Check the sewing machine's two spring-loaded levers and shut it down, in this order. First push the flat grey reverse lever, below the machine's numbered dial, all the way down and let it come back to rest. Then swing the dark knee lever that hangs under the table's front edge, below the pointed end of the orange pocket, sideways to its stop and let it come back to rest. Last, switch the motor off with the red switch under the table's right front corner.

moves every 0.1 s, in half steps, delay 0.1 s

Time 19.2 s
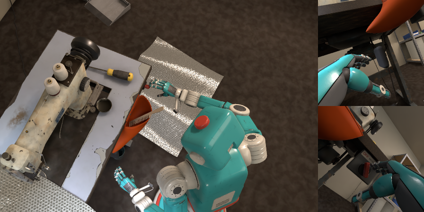C567 R518834412418554520452416527063t510492581i514570582m503570583r492570580l481569568e598816376 L488868332478554581572565475063t510508581i514431582m502430583r491430580l482431568e536826274

R581500498
R585500498
R568500498
R546500497
R522500499
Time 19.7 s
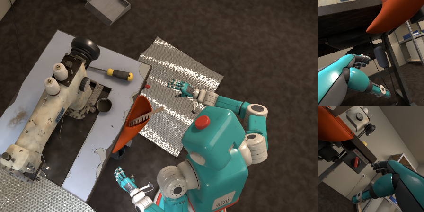C567 R537835412418554520452416527063t510492581i514569582m503570583r492570580l481569568e615813375 L488868332478554581571565475063t510508581i514431582m502430583r491430580l482431568e536826274

hold
hold
hold
hold
hold
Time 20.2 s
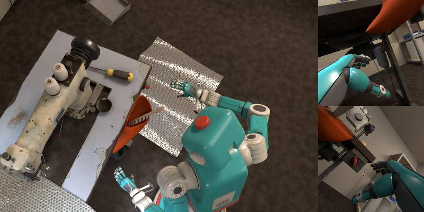C567 R538835412418554520452416527063t510492581i514569582m503570583r492570580l481569568e617812375 L488868332478554581571565475063t510508581i514431582m502430583r491430580l482431568e536826274

hold
hold
R500498498
hold
hold
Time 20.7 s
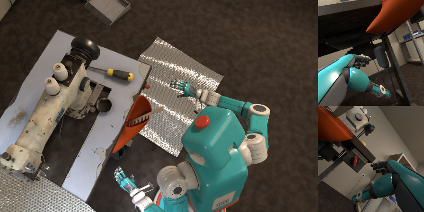C567 R538835412418554520452416527063t510492581i514569582m503570583r492570580l481569568e617812375 L488868332478554581571565475063t510508581i514431582m502430583r491430580l482431568e536826274

done
